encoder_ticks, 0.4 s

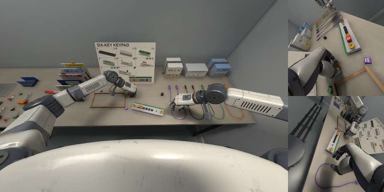R joints 67 76 -96 129 83 -38 -25, 360 -200 93, 0 0 -100, 29 96 0, 22, tips 15 29 124, 24 65 125, 6 66 125, -10 40 66, -21 39 59. L joints 49 37 -69 89 88 -58 -53, 500 91 15, 0 0 -100, 1 100 0, 3, tips 15 -34 124, 16 -60 124, 6 -44 70, -10 -40 62, -21 -40 56. Torso joints 732. Base. Head 0 58. Camera 119 0 629, 53 0 -85, 0 -100 0
2814,2908,960,3518,2988,1619,1768,22,15,29,124,24,65,125,6,66,125,-10,40,66,-21,39,59,2609,2473,1263,3060,3046,1384,1447,3,15,-34,124,16,-60,124,6,-44,70,-10,-40,62,-21,-40,56,732,0,0,2048,2048,2708

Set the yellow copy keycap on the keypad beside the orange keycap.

2814,2908,960,3519,2988,1619,1768,22,14,29,124,24,65,125,7,66,125,-10,40,65,-21,39,59,2607,2504,1267,3156,2965,1410,1623,0,16,-45,120,17,-49,120,7,-44,66,-10,-41,58,-21,-40,54,732,0,0,2048,2049,2708
